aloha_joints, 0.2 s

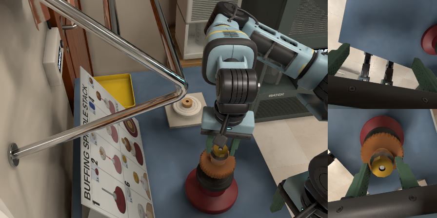R joints 142 48 -91 117 -70 97 7, 429 -206 198, 0 -1 -100, 89 -46 0, 45. L joints 149 22 -87 100 -61 98 -100, 428 58 276, 0 0 -100, 0 -100 0, 110. Torso joints 360. Base. Camera 730 188 828, -25 -65 -72, -94 34 2
[2.604, 0.390, -1.523, 1.743, -1.068, 1.716, -1.740, 1.00, 2.479, 0.844, -1.589, 2.049, -1.228, 1.694, 0.130, 0.41, 0.360, 0.000, 0.000, 0.000]

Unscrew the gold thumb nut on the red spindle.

[2.602, 0.390, -1.525, 1.744, -1.069, 1.714, -1.740, 1.00, 2.520, 0.843, -1.641, 2.051, -1.211, 1.664, 0.601, 0.41, 0.361, 0.000, 0.000, 0.000]
